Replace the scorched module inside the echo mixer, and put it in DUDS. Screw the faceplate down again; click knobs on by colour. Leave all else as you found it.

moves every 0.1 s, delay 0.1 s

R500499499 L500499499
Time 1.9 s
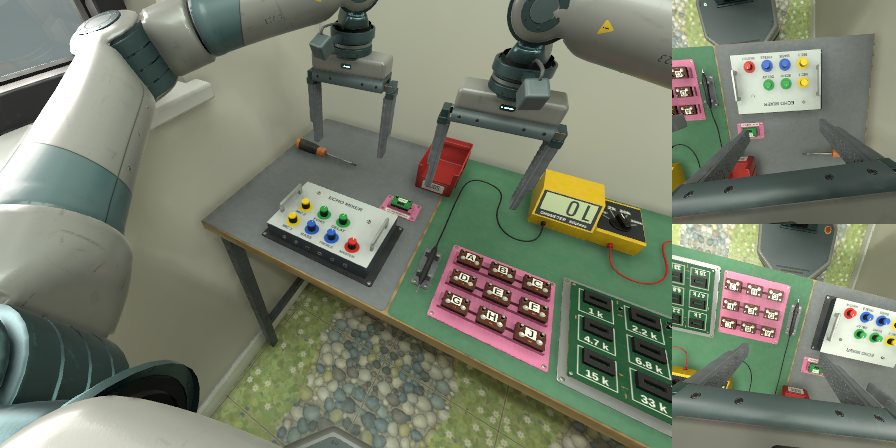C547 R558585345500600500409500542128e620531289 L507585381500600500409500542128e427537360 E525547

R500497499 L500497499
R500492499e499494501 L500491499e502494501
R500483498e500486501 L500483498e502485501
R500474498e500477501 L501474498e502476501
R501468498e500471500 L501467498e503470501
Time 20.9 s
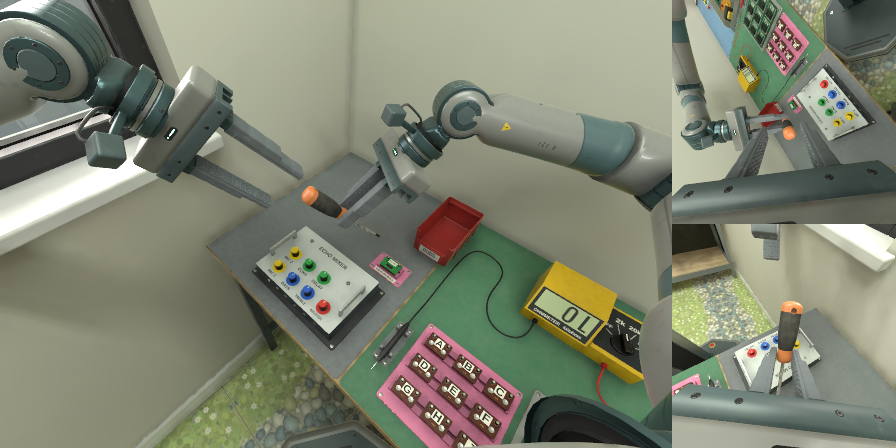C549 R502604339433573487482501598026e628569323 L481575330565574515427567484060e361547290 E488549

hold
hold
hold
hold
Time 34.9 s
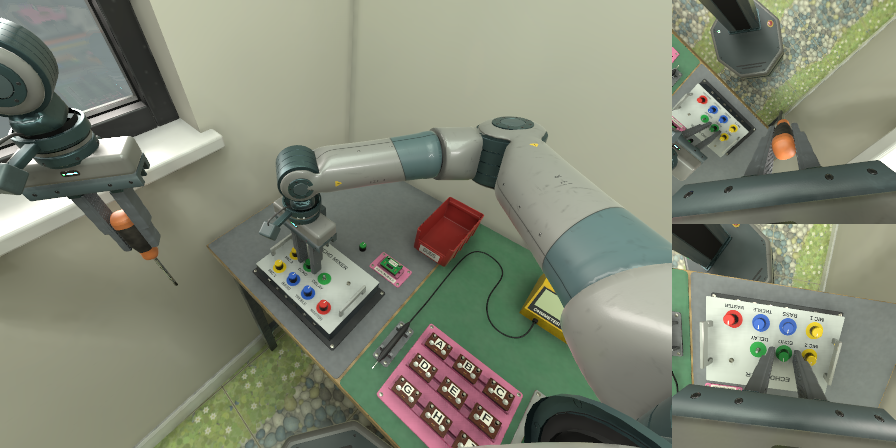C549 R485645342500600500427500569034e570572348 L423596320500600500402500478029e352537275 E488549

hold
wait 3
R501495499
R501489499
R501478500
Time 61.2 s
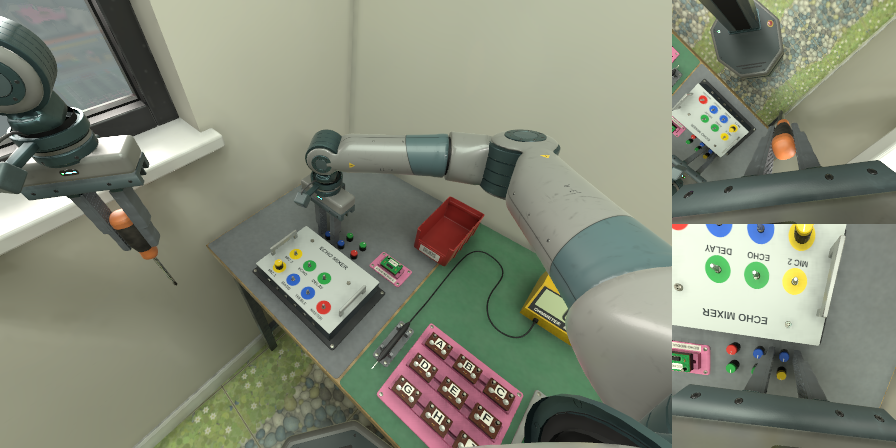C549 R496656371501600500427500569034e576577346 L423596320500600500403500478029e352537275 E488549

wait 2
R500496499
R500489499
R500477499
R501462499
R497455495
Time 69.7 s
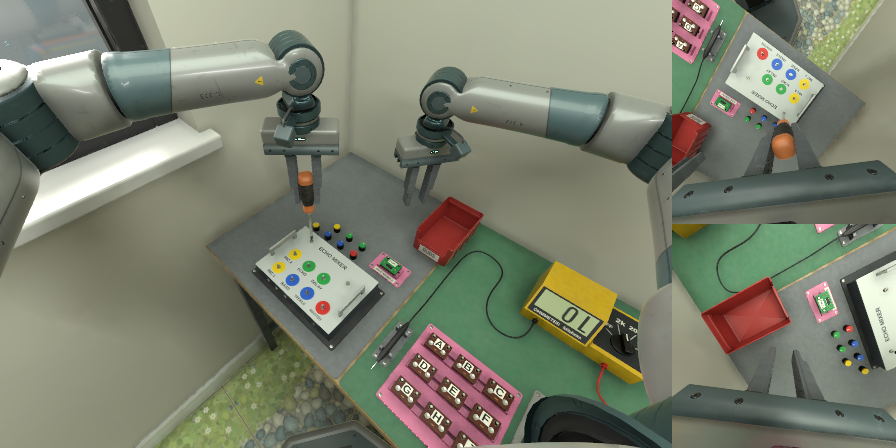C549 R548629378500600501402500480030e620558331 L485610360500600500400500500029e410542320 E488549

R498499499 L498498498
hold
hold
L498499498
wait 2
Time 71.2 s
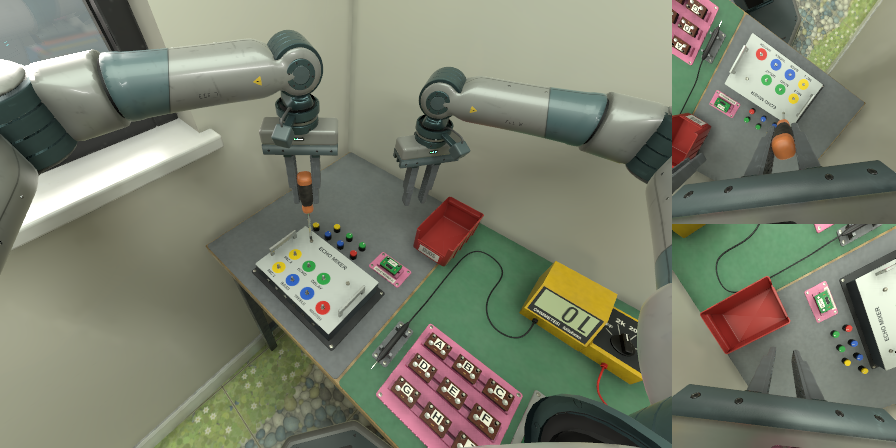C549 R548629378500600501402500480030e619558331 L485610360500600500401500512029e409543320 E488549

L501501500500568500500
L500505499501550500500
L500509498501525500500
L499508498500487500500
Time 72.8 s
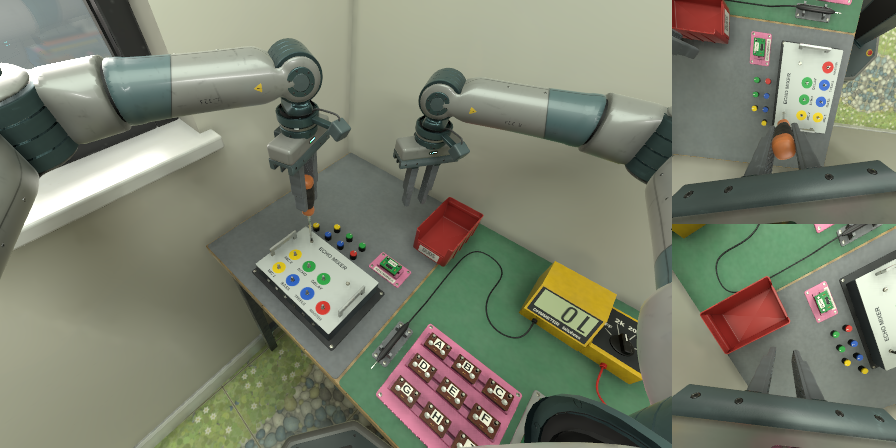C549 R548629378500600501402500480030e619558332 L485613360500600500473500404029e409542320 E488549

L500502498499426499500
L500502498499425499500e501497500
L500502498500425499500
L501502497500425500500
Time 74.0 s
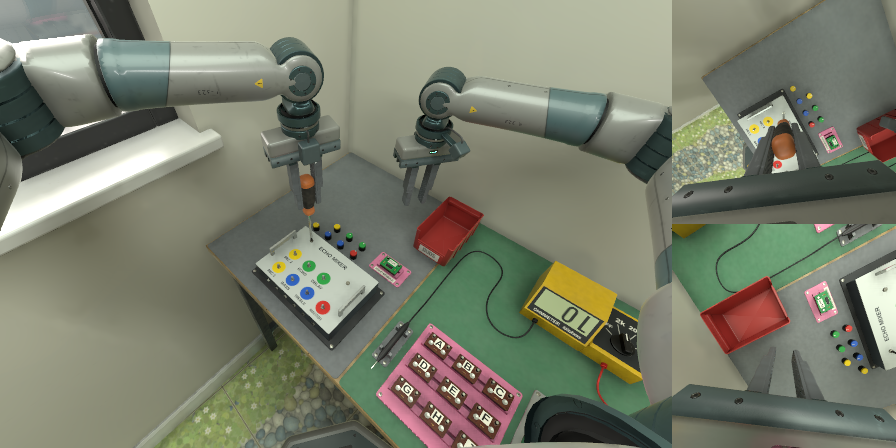C549 R548629378500600501402500480030e619558332 L485612360500600500578500562029e411535320 E488549

L500502499500451499500
L499502499500473499500
hold
hold
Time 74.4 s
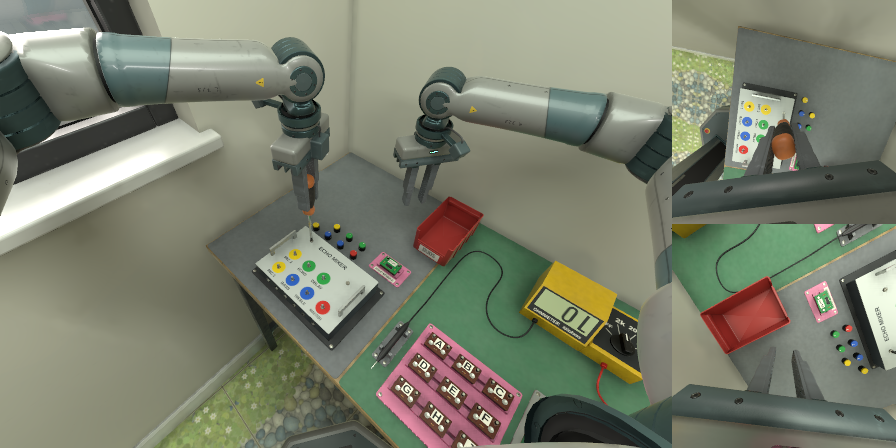C549 R548629378500600501402500480030e619558332 L486612360500600501537500593029e411533320 E488549

hold
L500497498
L500493498500504499500
L499492498500523499500
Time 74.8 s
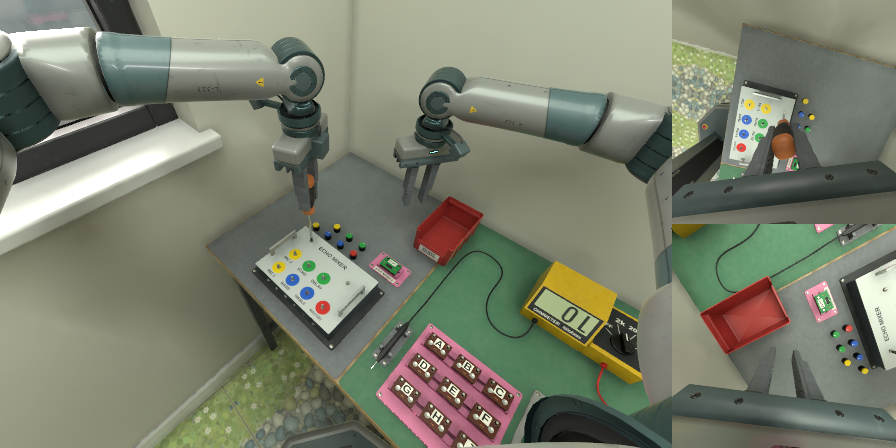C549 R548629378500600501402500480030e619558331 L486612359500600501536500593029e411533319 E488549

L499492498500545499500
L498496498500562500500
L498498498500570500500
L498499498500573500500
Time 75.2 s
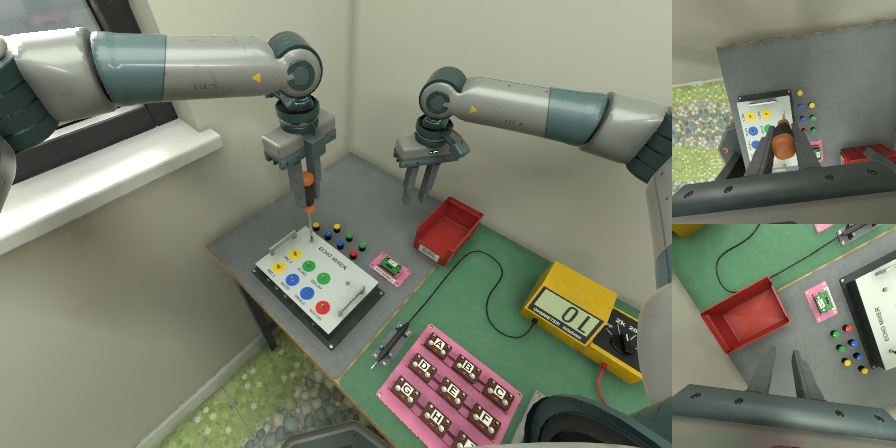C549 R548629378500600501402500480030e619558331 L485610359501600500581500559029e410535320 E488549

L498499498501574500500
L498499498501574500500
L498499499501575500500
L498499499501574500500e500507501
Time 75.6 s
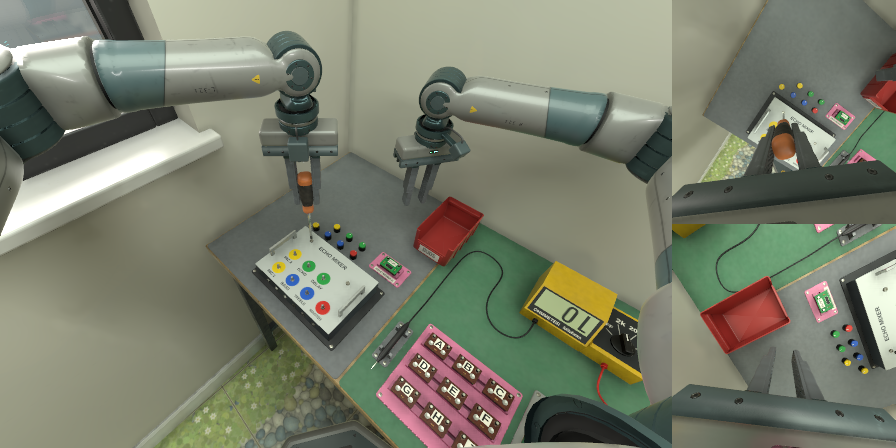C549 R548629378500600501402500480030e619558331 L485610359500600500598500480029e409538320 E488549

L498499499500574500500
L498499499500574500500
L498499500500575500500
L499499500501575499500
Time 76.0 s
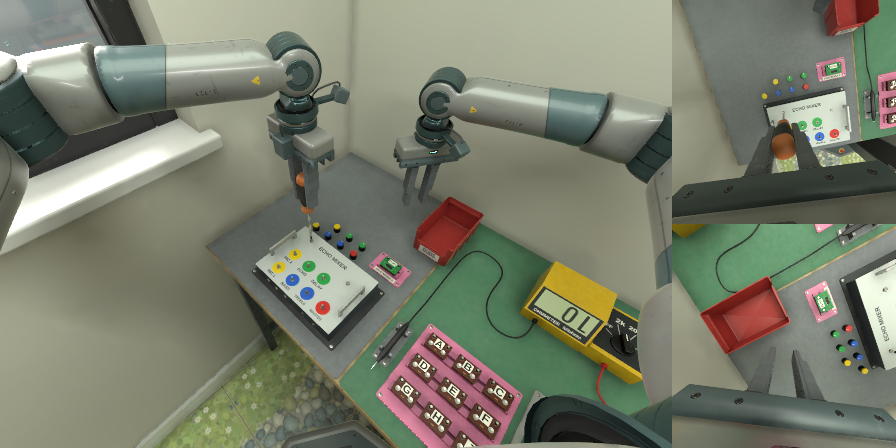C549 R548629378500600501402500480030e619558331 L485610359500600500551500414029e409540320 E488549

L499499500501574499500
L499499500501574500500
L499499500501574500500
L500499500500575500500
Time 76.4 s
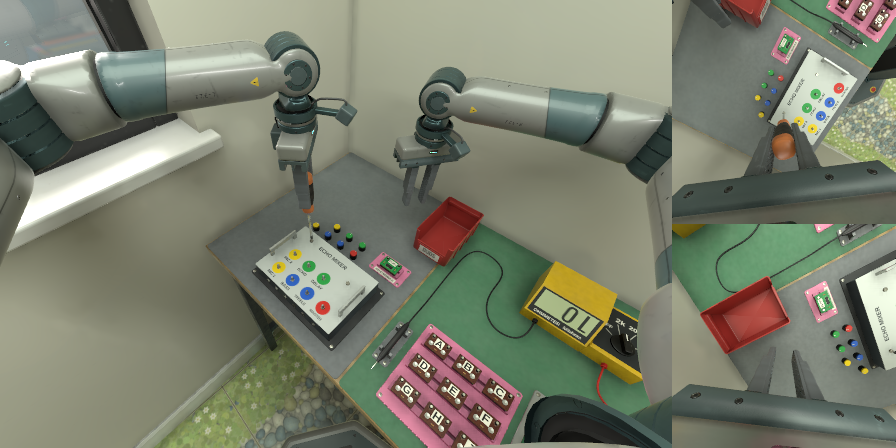C549 R548629378500600501402500480030e619558331 L485610360501600500470500405029e409542320 E488549

L500498500500575500500e503503501
L500498499501575500500
L500499499501574500500
L501499499501574500500
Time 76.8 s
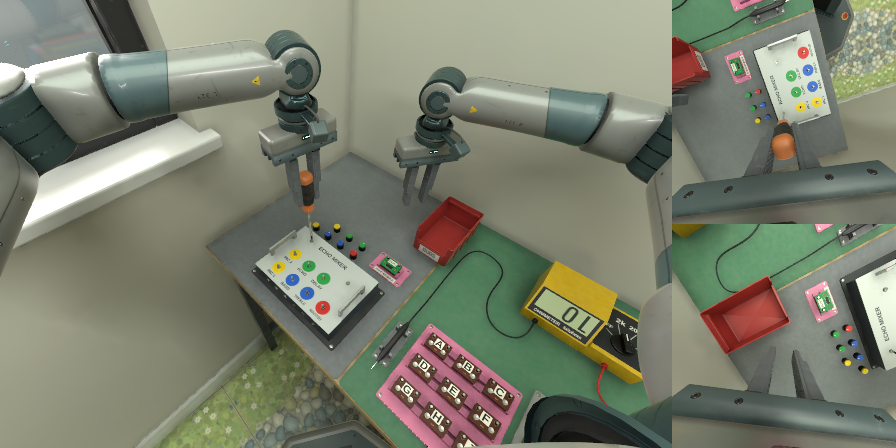C549 R548629378500600501402500480030e619558331 L485610360501600500409501458029e409543320 E488549

L501499499501574500500
L501499499501572500500
L500499498500554500500
hold
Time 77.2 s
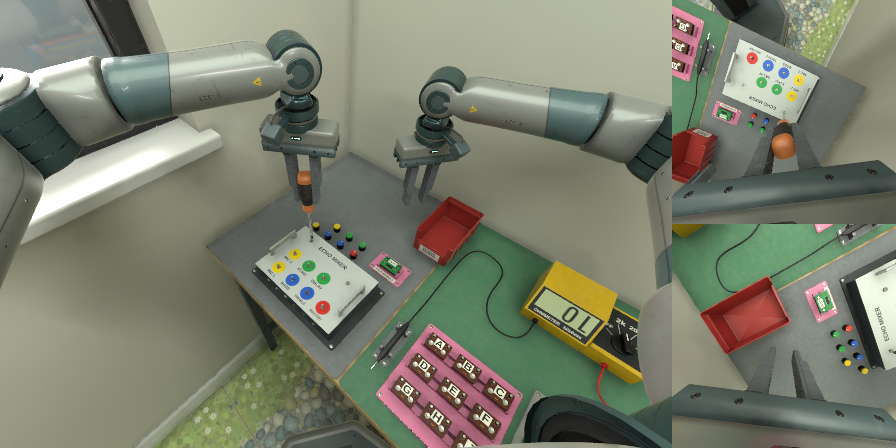C549 R548629378500600501402500480030e619558331 L485610360501600500406501534029e409544320 E488549

hold
L500499499500504500500
hold
hold
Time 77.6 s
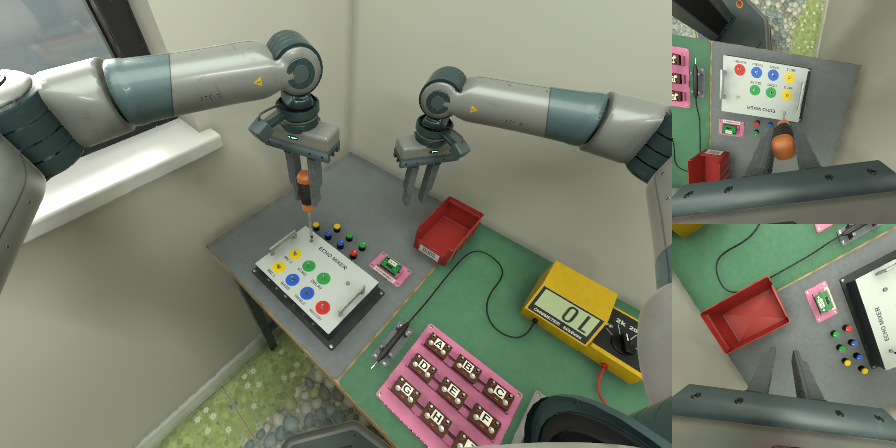C549 R548629378500600501402500480030e619558331 L485610360501600499410501544029e410545321 E488549

hold
L498505498501500500500
L498510498501496500500
L498510498501477500500
L498506499501455500500
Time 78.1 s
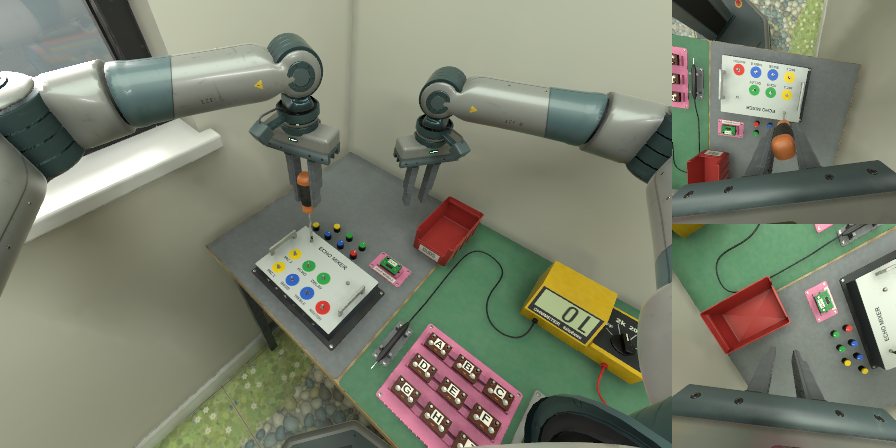C549 R548629378500600501402500480030e619558331 L485612360500600500409500542029e409546321 E488549

L498503499500437500500
L498503499500429500500e501497500
L498503499500426499500
L498503499500425500500
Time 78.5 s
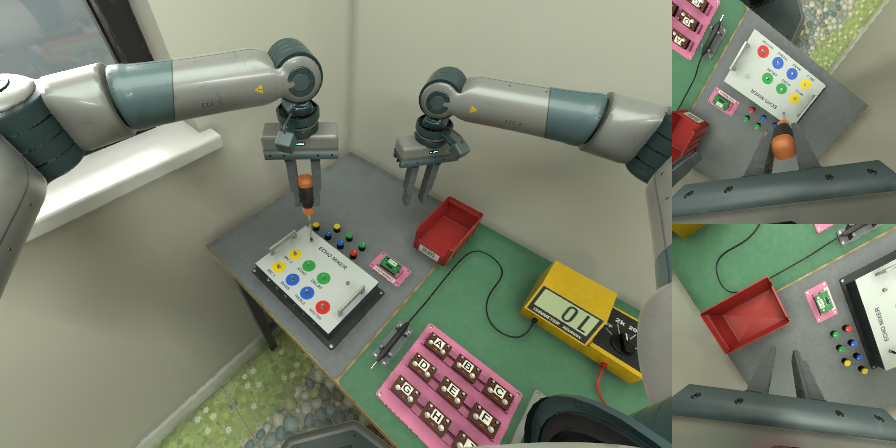C549 R548629378500600501402500480030e619558332 L485612360500600500403500477029e409545321 E488549

L498503498500425500500
R499498499 L498503498500425500500
L498503498500425500500
L498503498500425499500
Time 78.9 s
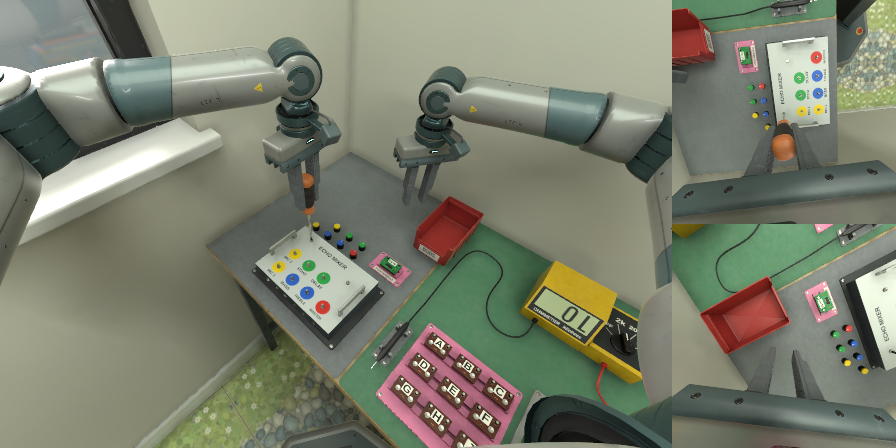C549 R548629378500600501402500480030e619558332 L485612360500600500451500413029e409543321 E488549

L499503497500425500500
L499503497500425500500
L500503497500425500500
L500503498500425500500
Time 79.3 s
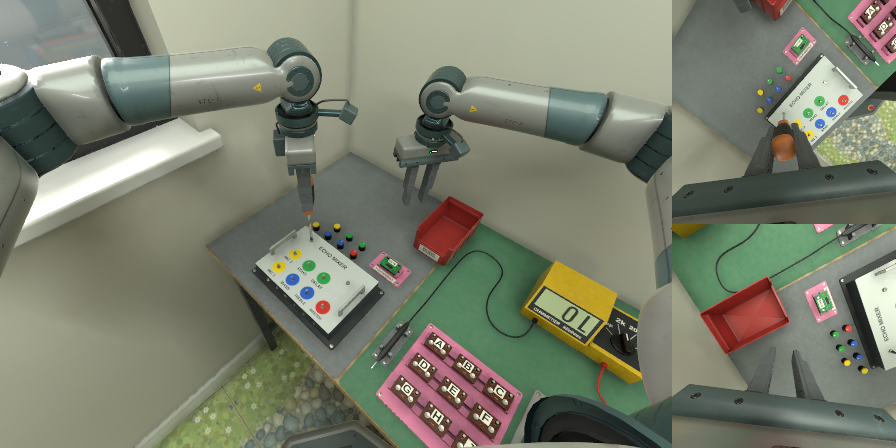C549 R548629378500600501402500480030e619558332 L485612360500600500532500405029e409542320 E488549

L500503498500425499500
L500503498500425499500
L500503498500425499500
L500503499500425499500e501496500
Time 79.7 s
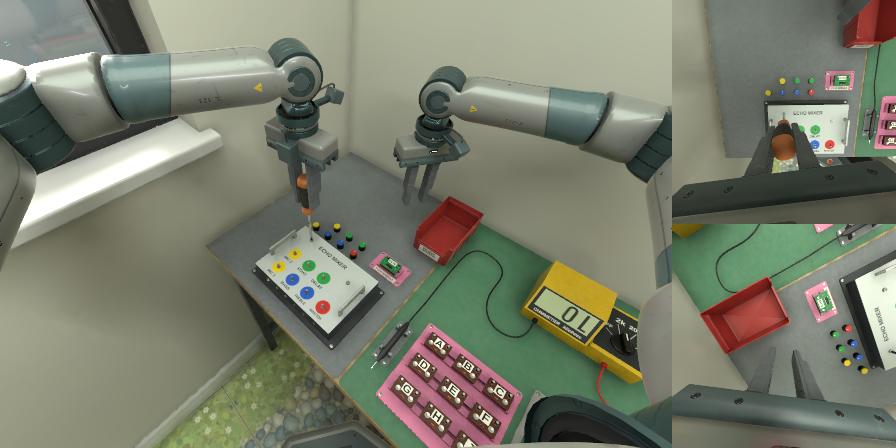C549 R548629378500600501402500480030e619558332 L485612359500600501592500460029e409541320 E488549

L500503499500425499500
L500503499500425499500
L500503499500425499500
L500503500500425499500
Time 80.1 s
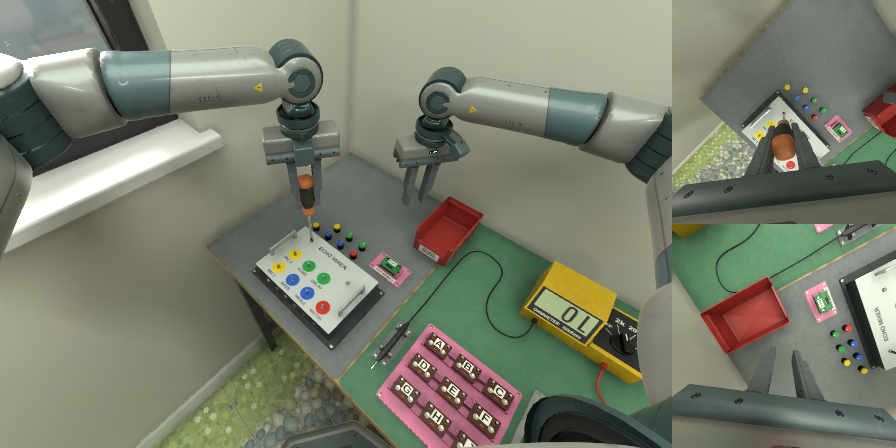C549 R548629378500600501402500480030e619558332 L485613359500600501591500541029e409539320 E488549

L500502500500427499500
L500498500500446500500
L500493499500471500500
L500492499500508500500
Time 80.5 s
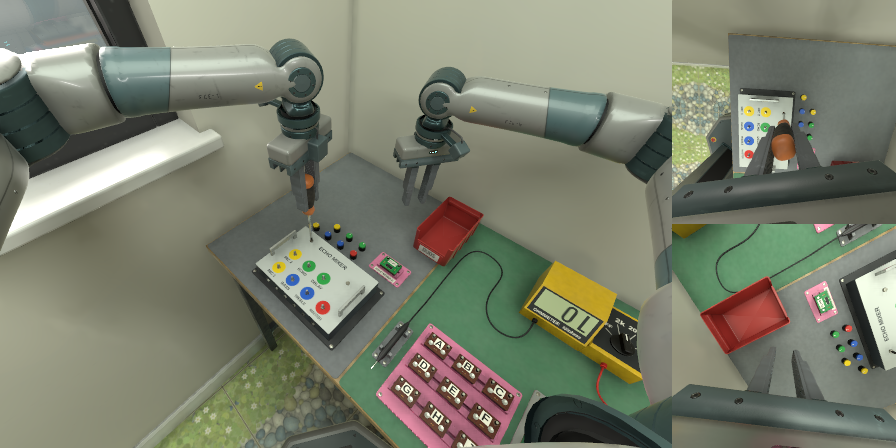C549 R548629378500600501402500480030e619558332 L485612360500600500542500591029e410538320 E488549

L499492498501539500500
L499496497500560500500
L498498498500569500500
L498499499500572500500
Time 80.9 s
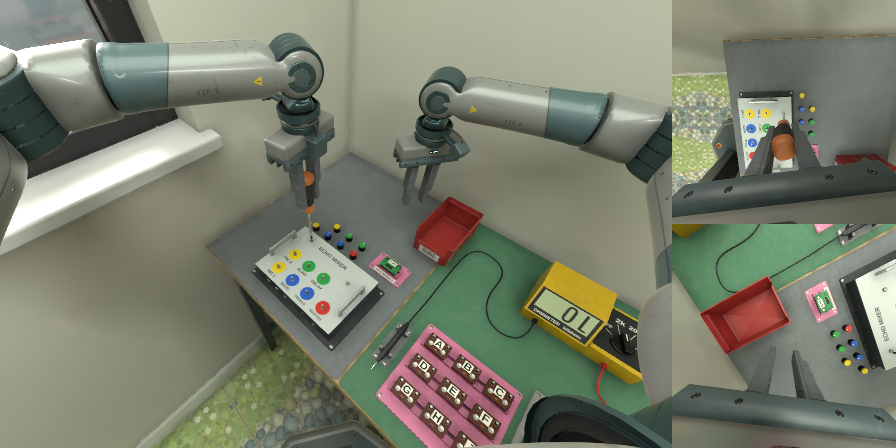C549 R548629378500600501402500480030e619558332 L485611359500600500574500568029e410539320 E488549

L498499499501574500500
L498499498501574500500
L498499498501574500500
L498498499500574500500e501505501
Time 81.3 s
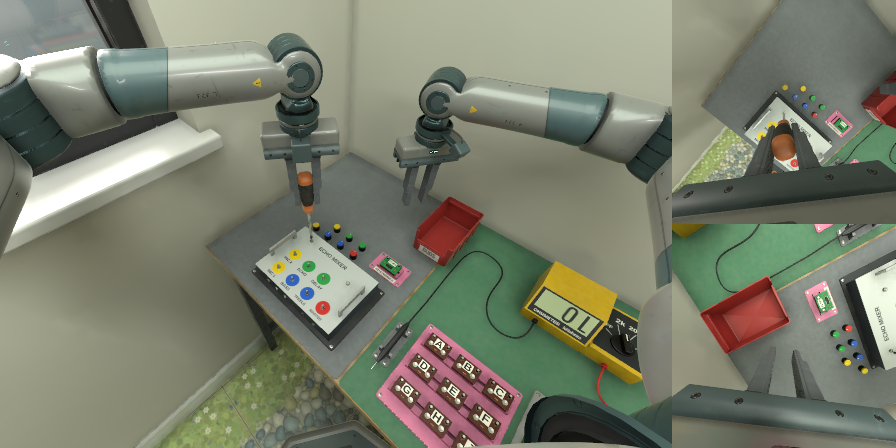C549 R548629378500600501402500480030e619558331 L485611359500600501600500492029e409541320 E488549

L498499499500574500500
L498499500500574501500
L499499499501575500500
L499499500501575500500
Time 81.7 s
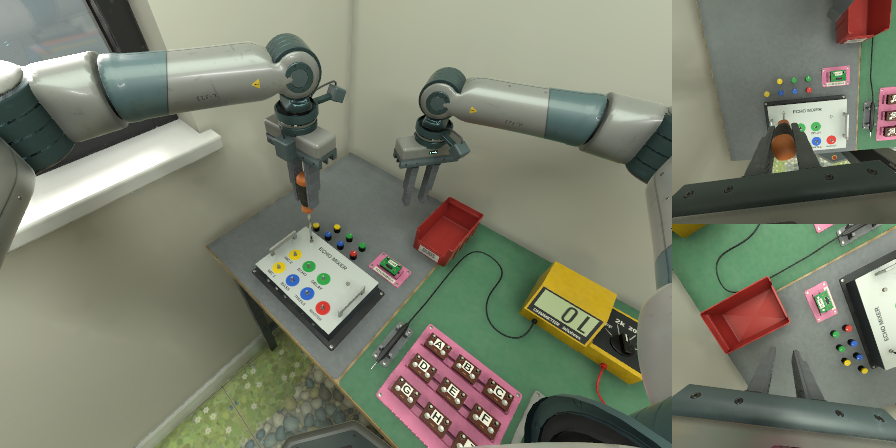C549 R548629378500600501402500480030e619558331 L485611359500600500561500421029e409542320 E488549

L499499500500575500500
L499499500500574501500
L500499499500574501500
L500499499500574500500
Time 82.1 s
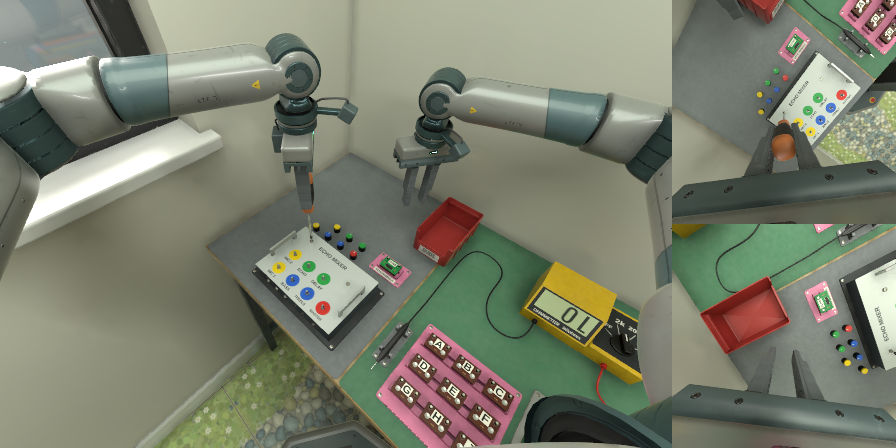C549 R548629378500600501402500480030e619558331 L485611360500600500482500402029e409544320 E488549

L500499499500574500500
L500499499500574500500
L500498499501575500500
L500498499501575500500
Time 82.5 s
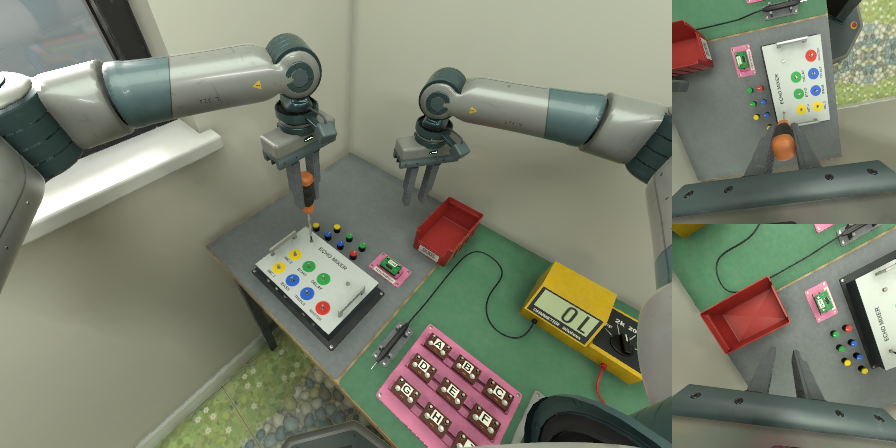C549 R548629378500600501402500480030e619558331 L485611360500600500415500447029e409546320 E488549

L500498499501575500500
L500499499500573501500
L500499499500555501500
L500499499500533501500
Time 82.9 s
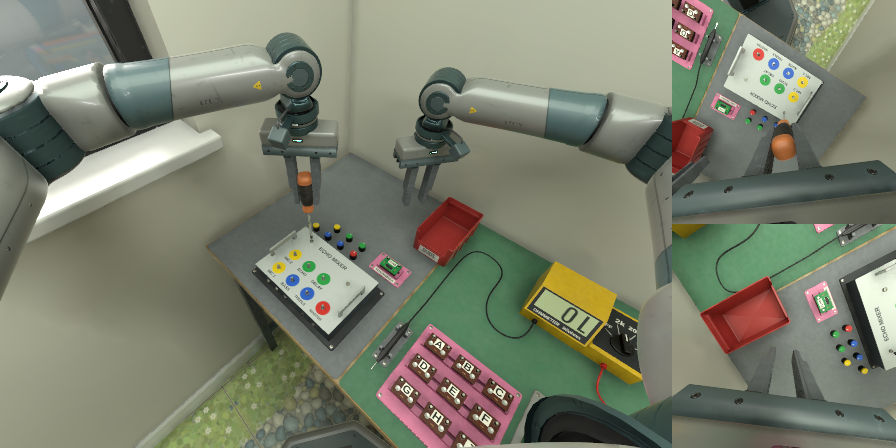C549 R548629378500600501402500480030e619558331 L485611360500600500403500526029e410546321 E488549

hold
L499499498
L499499498
hold
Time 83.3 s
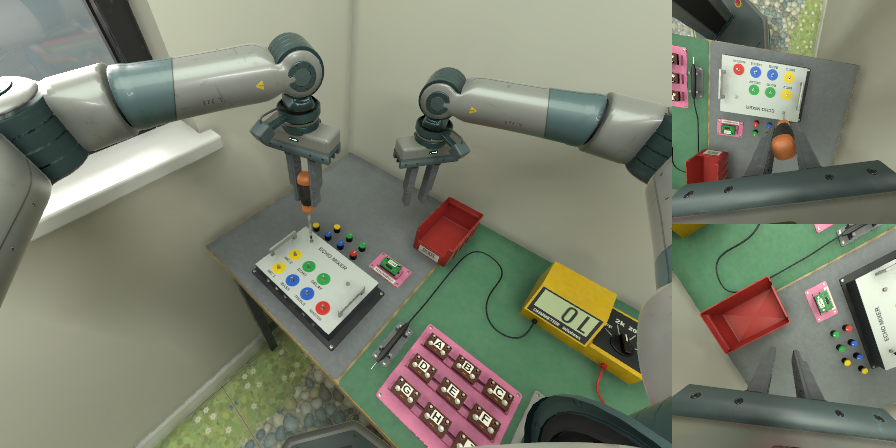C549 R548629378500600501402500480030e619558331 L485611360500600500410500544029e410546321 E488549

L499501499500500499500
L500506499
L499510499500492499500e500504500
L499508498500471499500
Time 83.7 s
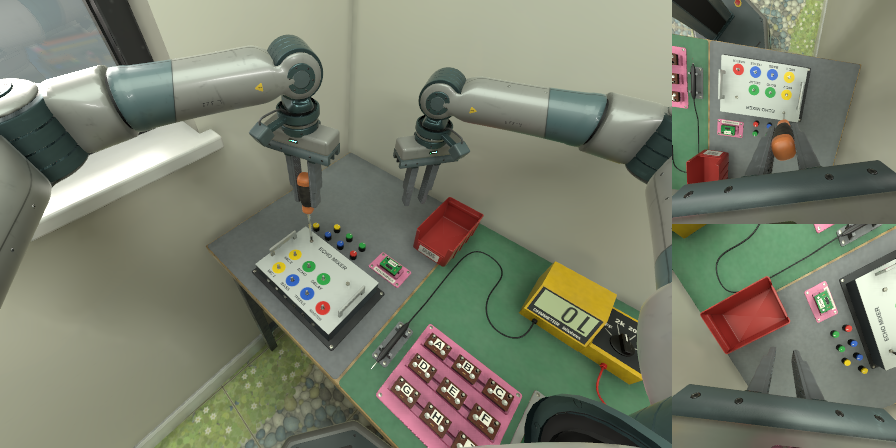C549 R548629378500600501402500480030e619558331 L485612360500600500410500543029e409547321 E488549

L498504498500449500500
L498503498500434500500
L498503499499428499500
L498503498499426499500
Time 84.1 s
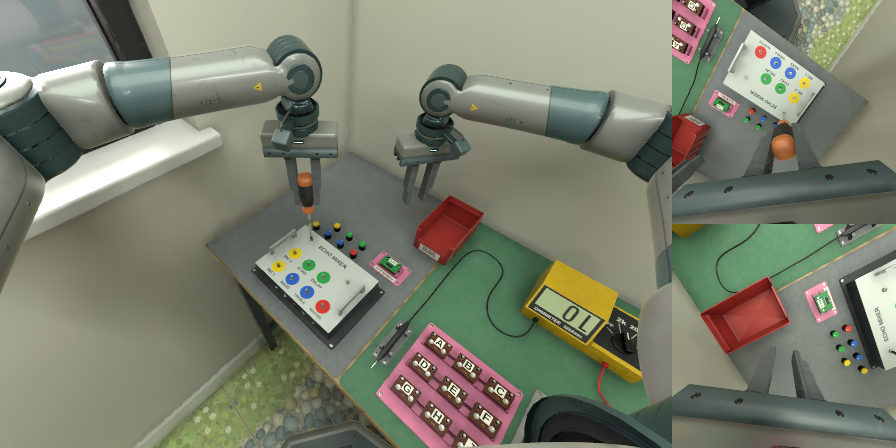C549 R548628378500600501402500480030e619558332 L485612360500600501402500482029e409545321 E488549

L498503498499425499500
L498503498499425499500
L499503497499425499500
L499503497499425499500
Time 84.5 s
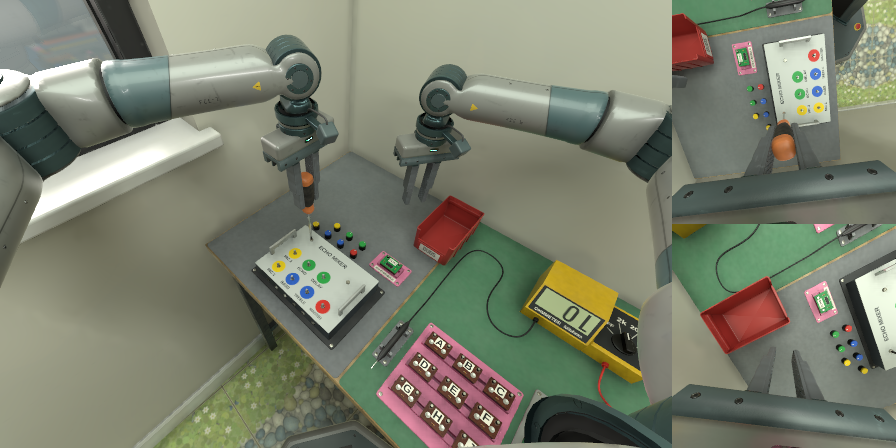C549 R548628378500600501402500480030e619558332 L485611360500600501447501415029e409544321 E488549

L499503497499425499500
L500503497499425499500
L500503497499425499500
L500503497499425499500
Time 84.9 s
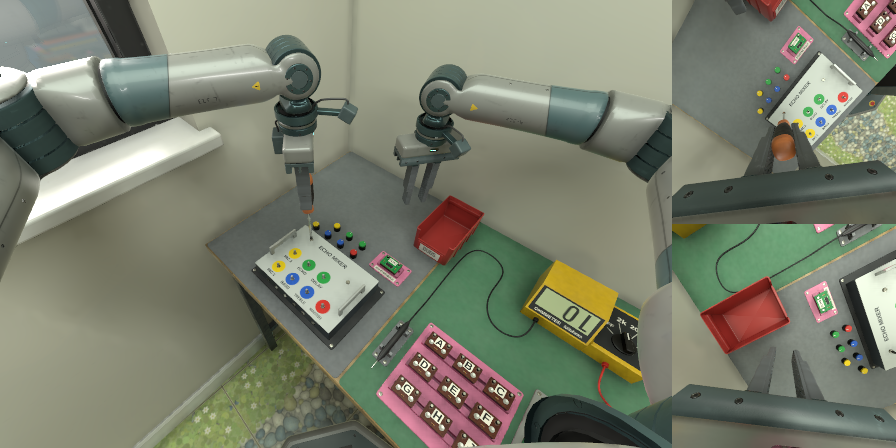C549 R548628378500600501402500480030e619558332 L484611360500600500527500404029e409543320 E488549

L501503497500425499500
L501503498500425499500
L501503498499425499500
L501503499499425499500
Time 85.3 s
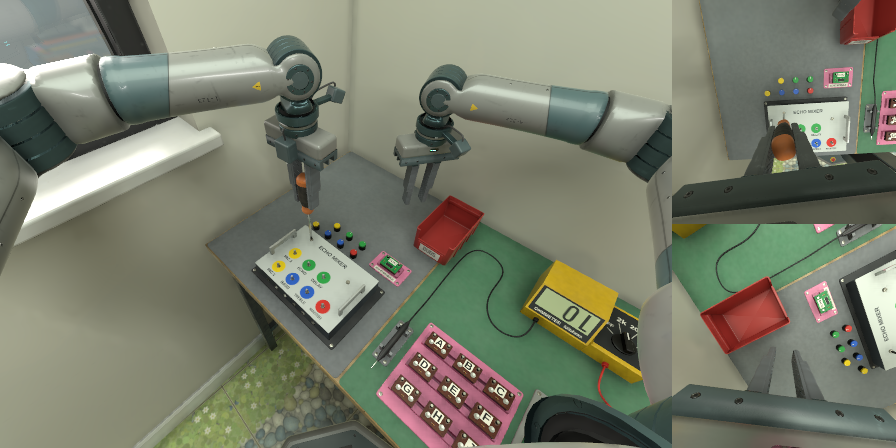C549 R548628378500600501402500480030e619558332 L485611359500600500590500456029e409542320 E488549

L501503499500425499500
L501503499500425499500
L501503499500425499500
L501503500500425499500
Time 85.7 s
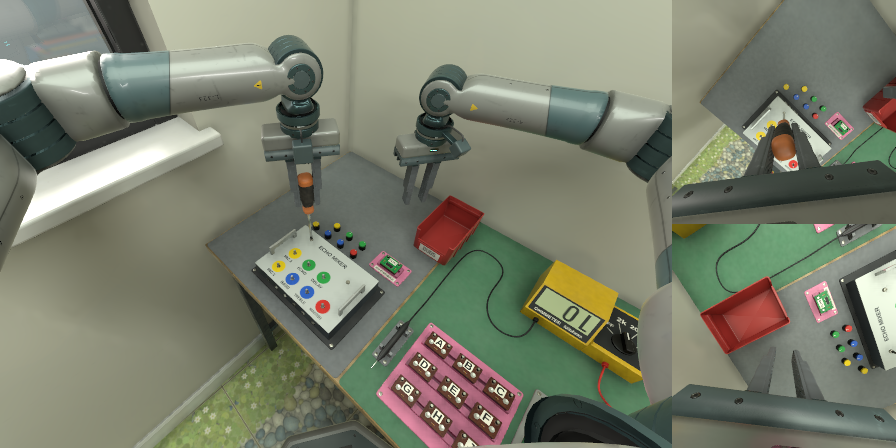C549 R548628378500600501402500480030e619558332 L485611359500600500593500536029e409541321 E488549

L501503500500425499500e503496501
L500501500500432499500
L500497499500452499500
L500493499500481499500
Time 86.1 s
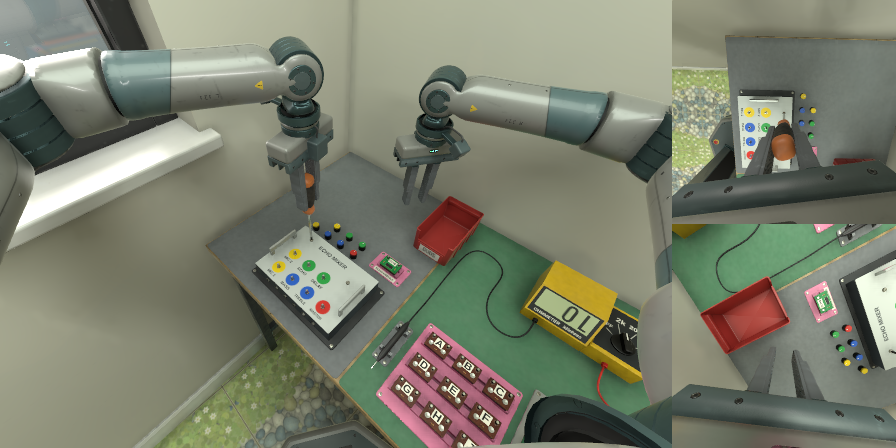C549 R548629378500600501402500480030e619558332 L485612360500600500543500590029e410540320 E488549

L499492499501517500500
L499493498501546500500
L498496497501564500500
L498498498501571500500
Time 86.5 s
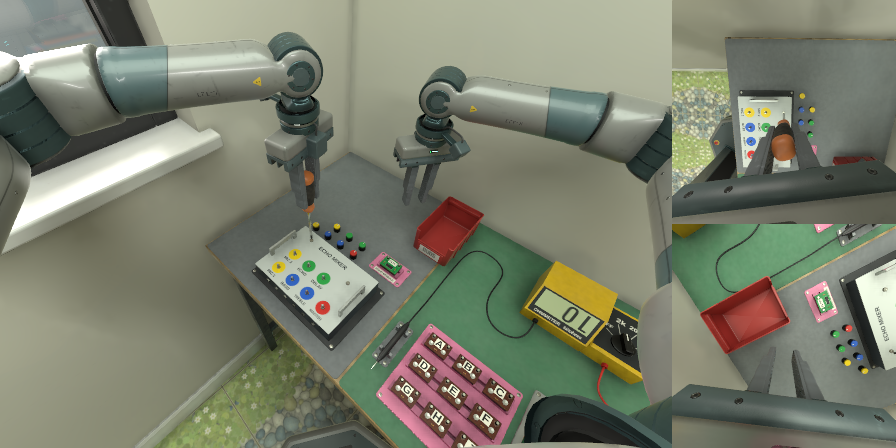C549 R548629378500600501402500480030e619558331 L485610359500600500571499570029e409540320 E488549

L498499498500573500500
L498499499500574500500
L498499499501574500500
L499499499501574500500
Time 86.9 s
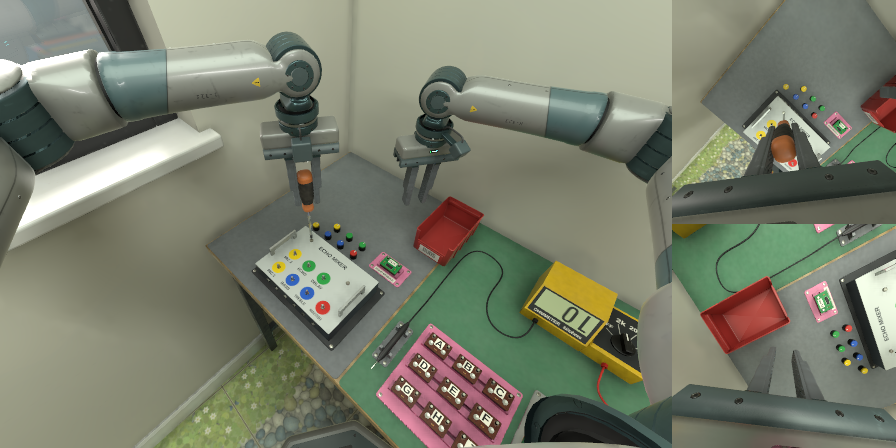C549 R548629378500600501402500480030e619558331 L485610359501600500600499496029e409542320 E488549

L499499499501574500500
L498499499501574500500
L498499499501575500500
L498499499501575500500
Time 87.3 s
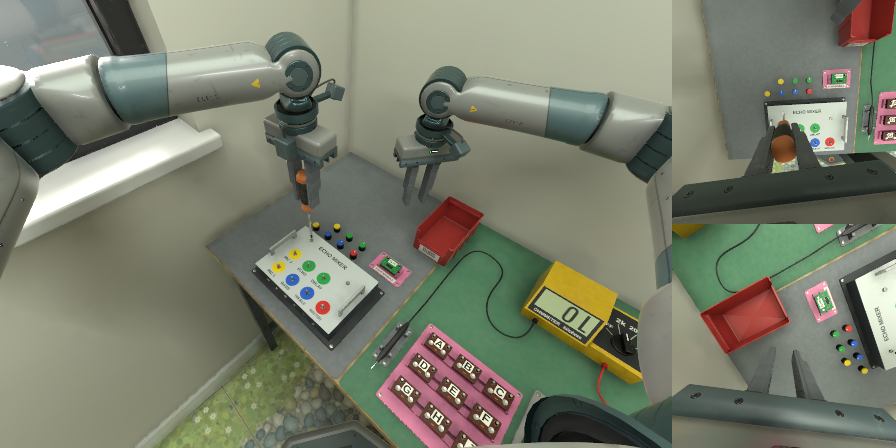C549 R548629378500600501402500480030e619558331 L485610359501600500564500423029e408544320 E488549

L499499499501575500500
L499499500500574500500
L499498500500574500500
L499498500501574500500e502502501
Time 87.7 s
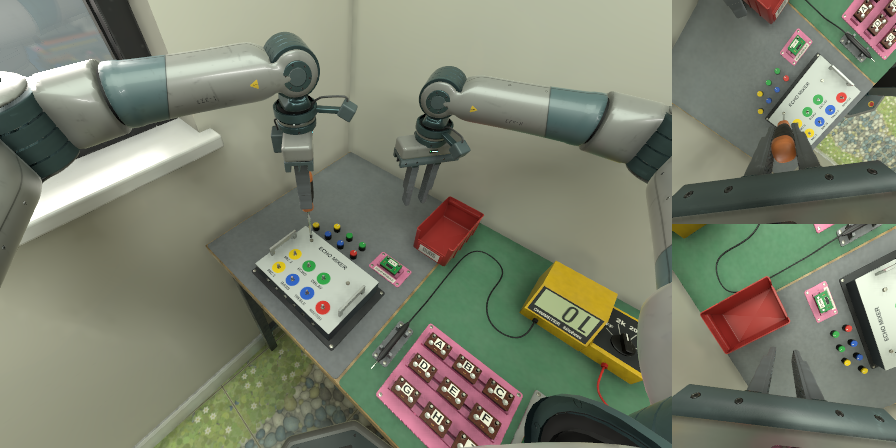C549 R548629378500600501402500480030e619558331 L485610360501600500486500401029e408545320 E488549

L500499500501574500500
L500499500501574500500
L500499499501575501500
L500499499501575501500
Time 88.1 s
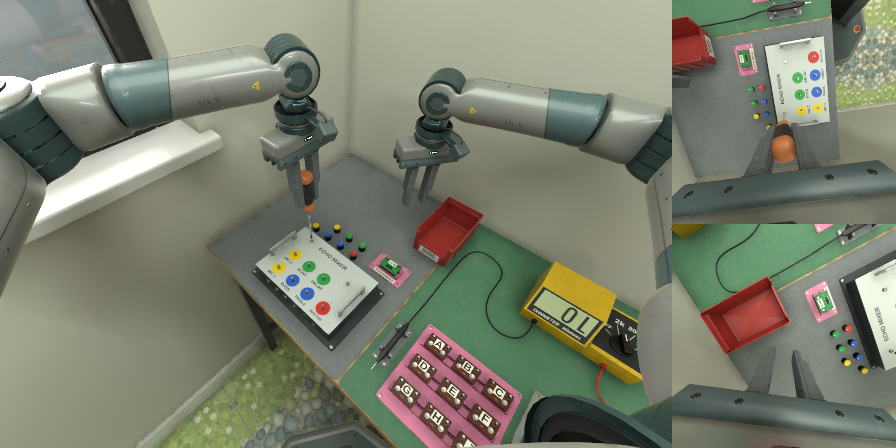C549 R548629378500600501402500480030e619558331 L485611360501600500418501443029e409546320 E488549

L500499499501575500500
L501499499501574500500
L500499498501569500500
L500499498501549500500
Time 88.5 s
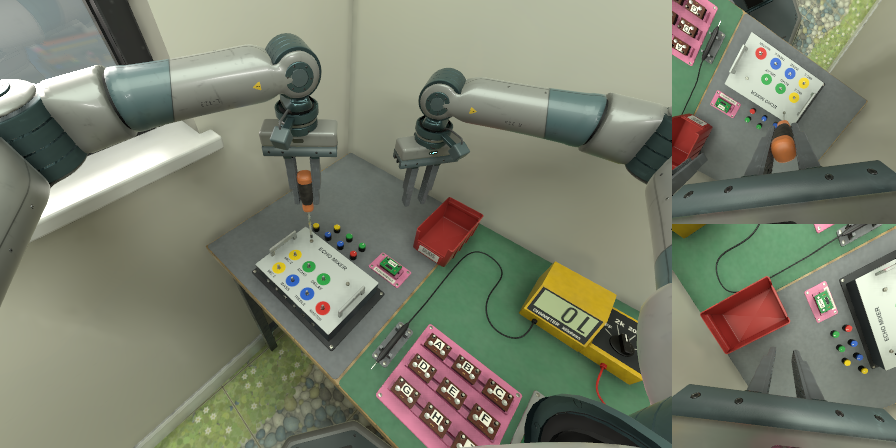C549 R548629378500600501402500480030e619558331 L485611360501600500403501522029e409547320 E488549

hold
L500498499500510500500
hold
L499498499500501500500
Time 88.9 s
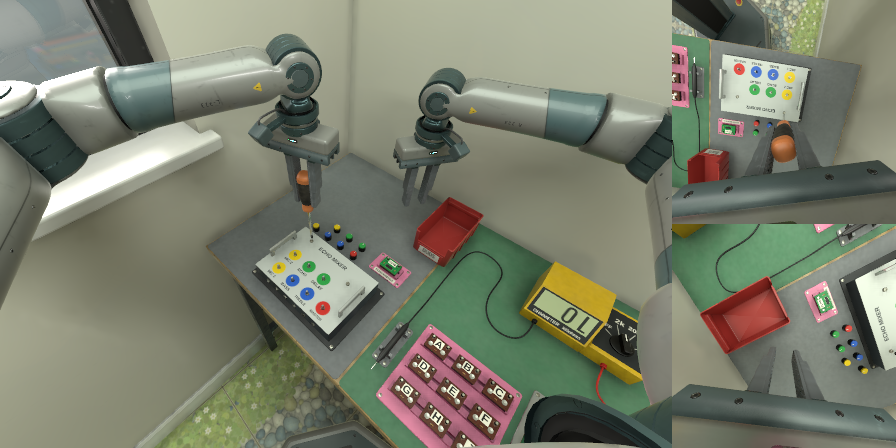C549 R548629378500600501402500480030e619558331 L485611360501600500410501544029e409547321 E488549

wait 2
L499500498
L499507498
L499514498500496501500
L499513499500477501500
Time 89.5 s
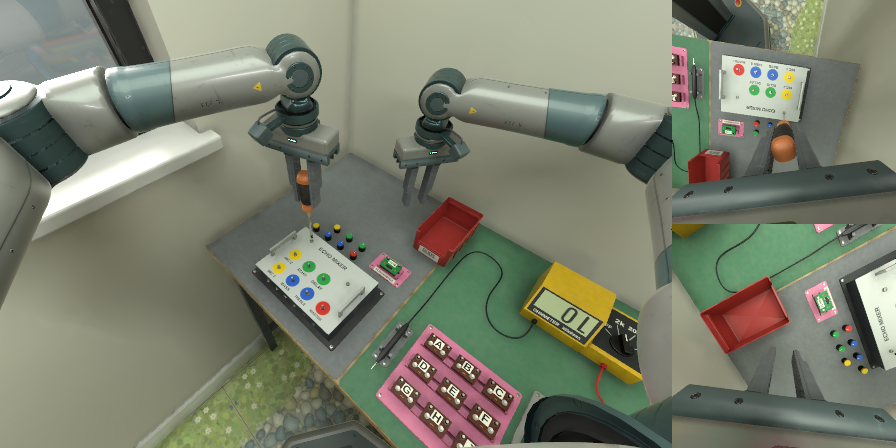C549 R548629378500600501402500480030e619558331 L485612360501600500410501545029e409549321 E488549

L499507499500455501500
L499504499500437500500
L498504499500429500500
L498504499500426500500e501499500
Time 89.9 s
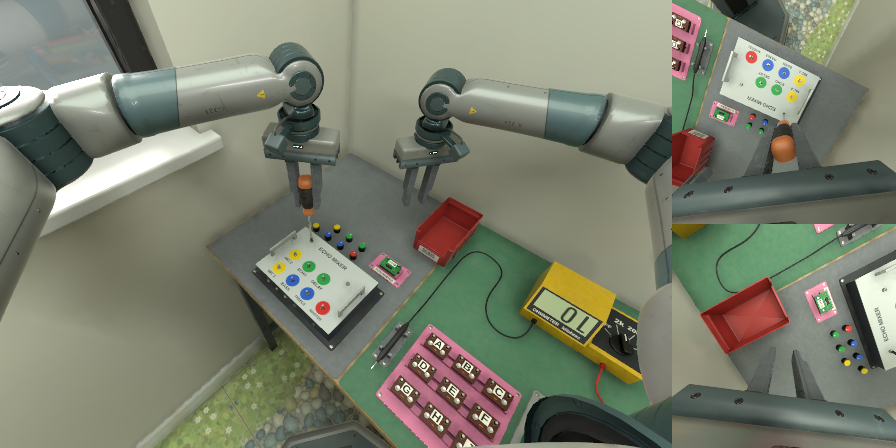C549 R548629378500600501402500480030e619559332 L485614360500600500400500498029e410549321 E488549

L498504498500425500500
L498504498500425500500
L498504498500425500500
L498504498500425500500
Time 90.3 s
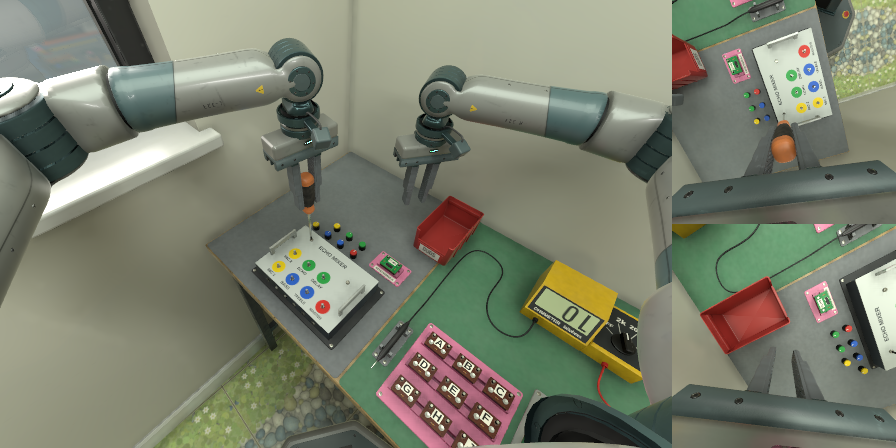C549 R548628378500600501402500480030e619558332 L485612360500600500434500425029e409546321 E488549

L499504498500425500500
L499504497500425500500
L499504497500425500500
L499504497500425500500
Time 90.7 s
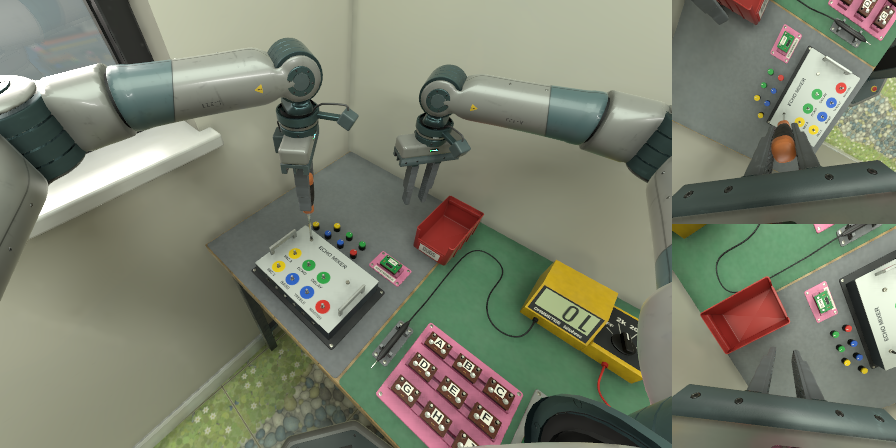C549 R548628378500600501402500480030e619558332 L485612360500600500511500401029e409546321 E488549

L499504498500425500500
L500504498500425500500
L500504498500425500500
L500504498500425499500
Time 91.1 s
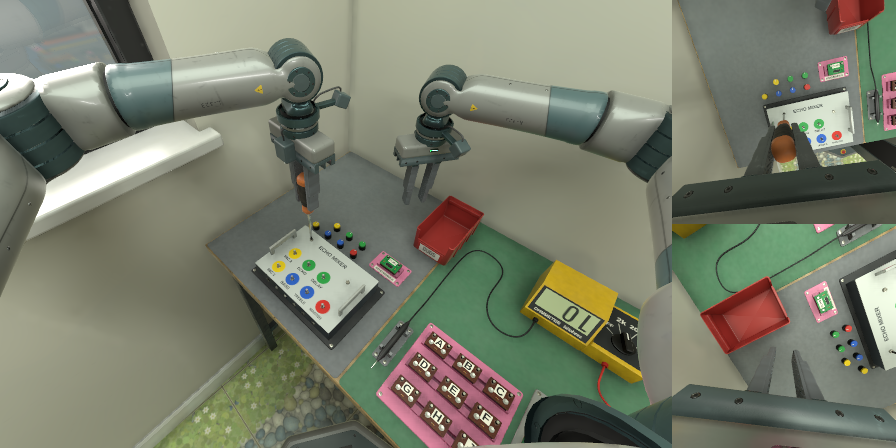C549 R548628378500600501402500480030e619558332 L485612360500600500581500442029e409545321 E488549

L500504499500425499500
L500504499500425499500
L500504499500425499500
L500504499500425500500
